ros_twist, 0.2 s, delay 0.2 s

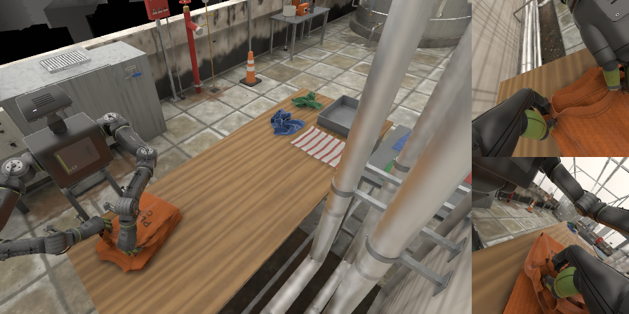R 397 -103 106, -8 28 -96, -21 93 30, 3, tips 19 43 121, 21 62 126, 4 61 126, -13 57 122, -27 57 109. L 564 -50 108, -9 28 -96, -36 89 30, 1, tips 17 -43 123, 23 -58 126, 4 -58 125, -12 -52 122, -28 -54 110. Base. Camera 1278 -134 1113, -51 52 -68, 73 68 -4

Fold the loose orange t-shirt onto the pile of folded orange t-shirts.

right_twist: {linear: {x: 0.008, y: -0.023, z: -0.037}, angular: {x: 0.00, y: 0.00, z: 0.00}}
right_gripper: {position: 0.000}
right_thumb: {thumb_x: 0.000, thumb_y: 0.000, thumb_z: 0.000}
right_index: {index_x: 0.000, index_y: 0.000, index_z: 0.000}
right_middle: {middle_x: 0.000, middle_y: 0.000, middle_z: 0.000}
right_ring: {ring_x: 0.000, ring_y: 0.000, ring_z: 0.000}
right_little: {little_x: 0.000, little_y: 0.000, little_z: 0.000}
left_twist: {linear: {x: 0.006, y: -0.028, z: -0.036}, angular: {x: 0.00, y: 0.00, z: 0.00}}
left_gripper: {position: 0.000}
left_thumb: {thumb_x: 0.000, thumb_y: 0.000, thumb_z: 0.000}
left_index: {index_x: 0.000, index_y: 0.000, index_z: 0.000}
left_middle: {middle_x: 0.000, middle_y: 0.000, middle_z: 0.000}
left_ring: {ring_x: 0.000, ring_y: 0.000, ring_z: 0.000}
left_little: {little_x: 0.000, little_y: 0.000, little_z: 0.000}
cmd_vel: {linear: {x: 0.000, y: 0.000}, angular: {z: 0.00}}
